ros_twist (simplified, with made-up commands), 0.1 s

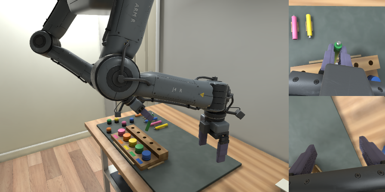R 245 -293 125, 2 0 -100, -26 -97 0, 94. L 194 26 139, 64 -22 -74, -26 -96 5, 15. Base. Camera -260 -663 527, 50 80 -32, 85 -53 -1

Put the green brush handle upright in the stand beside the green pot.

right_twist: {linear: {x: 0.000, y: 0.000, z: 0.000}, angular: {x: 0.00, y: 0.00, z: 0.00}}
right_gripper: {position: 0.094}
left_twist: {linear: {x: -0.122, y: -0.189, z: 0.004}, angular: {x: -0.16, y: -0.94, z: -0.18}}
left_gripper: {position: 0.000}
cmd_vel: {linear: {x: 0.000, y: 0.000}, angular: {z: 0.00}}
